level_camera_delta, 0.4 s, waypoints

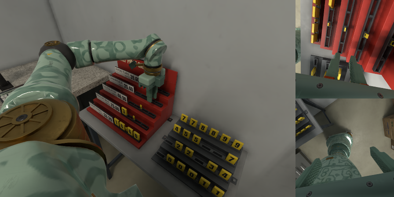R 286 126 -78, 0 100 0, 56 0 -83, 110. L 18 376 483, 0 100 0, 63 0 78, 22. Base. Head 56 38. Camera 553, 0 62 78, 100 0 0

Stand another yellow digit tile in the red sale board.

R500500500500500500500 L625505475500500499500 B500500500 E500500
